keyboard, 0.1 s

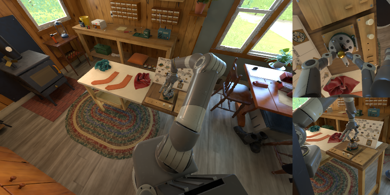R 242 757 715, 0 100 0, -69 0 -73, 29, tips 0 -27 175, 30 125 157, 0 25 178, -30 124 157. Base. Camera 894, 0 79 61, 100 0 0

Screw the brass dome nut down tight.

> x7 thumb 0 4 1 middle 0 -5 0
